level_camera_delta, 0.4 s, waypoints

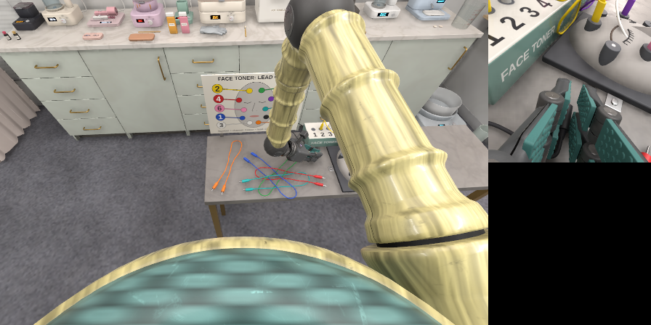R 300 768 613, 80 55 23, 28 -1 -96, 11. Base. Camera 807, 0 80 60, 100 0 0

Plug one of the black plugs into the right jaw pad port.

R462362503499490505495 B500500500
